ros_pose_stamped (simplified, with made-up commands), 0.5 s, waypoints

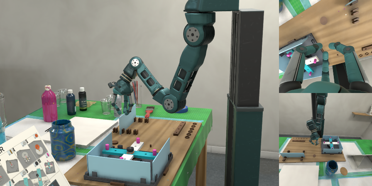R 428 -159 196, 1 1 -100, -93 -36 -1, 22, tips 0 -19 152, 17 10 153, -16 9 152. Base. Camera 232 1608 753, 6 -97 -25, -100 -6 -3
pose: {position: {x: 0.4285, y: -0.1594, z: 0.1963}, orientation: {x: -0.823, y: 0.567, z: -0.003, w: 0.007}}
gripper: {position: 0.0216}
thumb: {thumb_x: 0.0000, thumb_y: -0.0190, thumb_z: 0.1524}
index: {index_x: 0.0169, index_y: 0.0097, index_z: 0.1527}
middle: {middle_x: -0.0163, middle_y: 0.0094, middle_z: 0.1524}
base: {forward: 0.0000, left: 0.0000, turn_left: 0.000}

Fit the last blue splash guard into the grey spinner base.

pose: {position: {x: 0.4356, y: -0.3560, z: 0.1687}, orientation: {x: -0.668, y: 0.745, z: 0.000, w: -0.002}}
gripper: {position: 0.0215}
thumb: {thumb_x: 0.0000, thumb_y: -0.0193, thumb_z: 0.1522}
index: {index_x: 0.0167, index_y: 0.0099, index_z: 0.1528}
middle: {middle_x: -0.0169, middle_y: 0.0100, middle_z: 0.1525}
